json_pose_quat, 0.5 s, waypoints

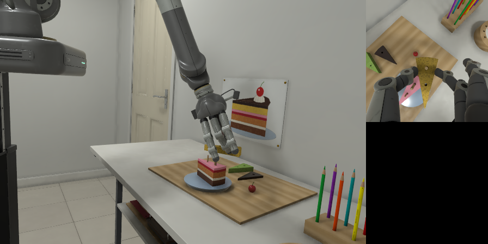R 624 83 171, 45 -20 -87, -37 -93 2, 37, tips 0 -33 176, 30 95 176, 0 28 178, -30 94 176. Base. Camera 403 -747 365, 8 99 -15, 100 -8 6
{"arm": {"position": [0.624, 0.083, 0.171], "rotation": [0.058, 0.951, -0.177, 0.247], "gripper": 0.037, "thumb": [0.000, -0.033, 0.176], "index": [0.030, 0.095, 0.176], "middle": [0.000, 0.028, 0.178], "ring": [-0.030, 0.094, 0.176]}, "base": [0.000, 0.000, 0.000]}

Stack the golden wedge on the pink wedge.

{"arm": {"position": [0.594, 0.141, 0.190], "rotation": [0.130, 0.863, -0.437, 0.220], "gripper": 0.023, "thumb": [0.000, -0.018, 0.172], "middle": [0.000, 0.007, 0.171]}}
